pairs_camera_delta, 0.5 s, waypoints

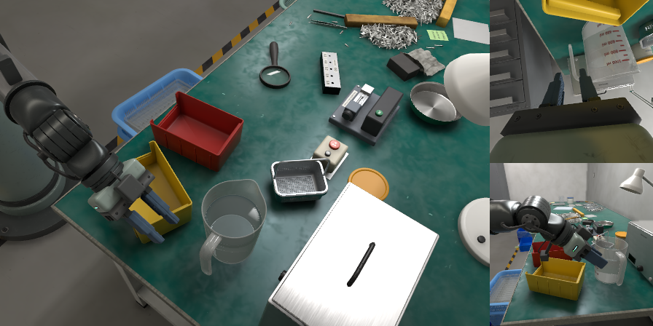R -142 111 679, 63 70 35, 52 -71 48, 32. Camera 777, 6 -57 -82

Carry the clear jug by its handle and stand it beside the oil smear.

position x=+52 y=+52 z=+23 rotation rx=+0.0 ry=-0.4 rz=-0.4
